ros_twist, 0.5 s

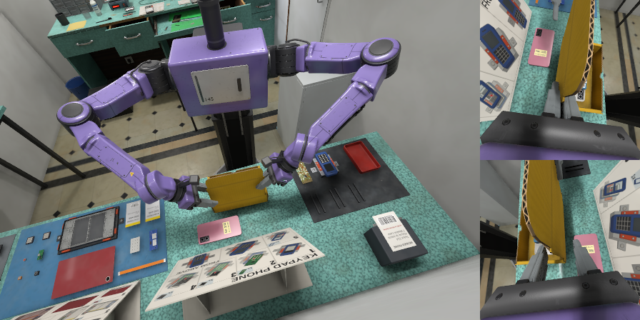R 475 -78 146, -15 62 -77, 97 23 0, 48. L 449 94 147, 8 -64 -77, -99 -12 0, 8. Base. Camera 806 65 821, -57 -4 -82, 7 99 -10

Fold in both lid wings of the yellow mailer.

right_twist: {linear: {x: 0.001, y: 0.004, z: 0.000}, angular: {x: 0.00, y: 0.00, z: 0.01}}
right_gripper: {position: 0.048}
left_twist: {linear: {x: 0.000, y: 0.001, z: 0.000}, angular: {x: 0.00, y: 0.00, z: 0.00}}
left_gripper: {position: 0.000}
cmd_vel: {linear: {x: 0.000, y: 0.000}, angular: {z: 0.000}}
